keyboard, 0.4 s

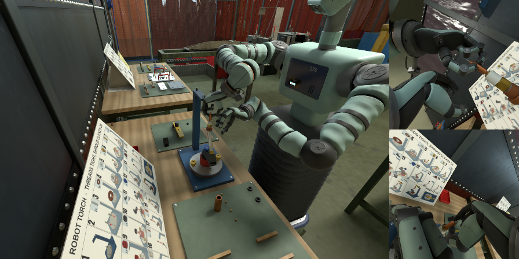R 65 338 609, -2 100 1, -95 -3 31, 0, tips 14 29 90, 16 46 91, 6 37 53. L 99 340 532, -59 55 -60, 38 84 39, 35, tips 13 -16 105, 20 -63 105, 5 -63 105. Base. Camera 624, 1 55 84, 100 -1 0

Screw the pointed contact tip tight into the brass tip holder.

R> f1 q6 z2 thumb -2 -10 3 index -1 9 4
